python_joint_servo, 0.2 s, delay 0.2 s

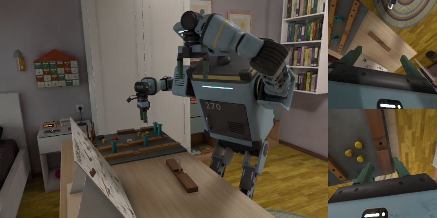R joints -51 59 75 137 -97 95 44, 217 -493 84, -1 0 -100, -45 -89 1, 60. L joints 139 16 -71 86 -66 115 -100, 429 52 395, 0 0 -100, 0 100 0, 110. Torso joints 425. Base. Camera 1213 634 482, -71 -67 -22, -68 73 -3
right.servo_j([-0.885, 1.028, 1.316, 2.394, -1.685, 1.657, 0.761])
right.gripper.move(0.060)
left.servo_j([2.419, 0.275, -1.236, 1.505, -1.158, 2.015, -1.748])
left.gripper.move(0.110)
torso.move(0.425)
base.move(0.000, 0.000, 0.000)

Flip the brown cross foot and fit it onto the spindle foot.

right.servo_j([-0.887, 1.026, 1.304, 2.394, -1.697, 1.645, 0.759])
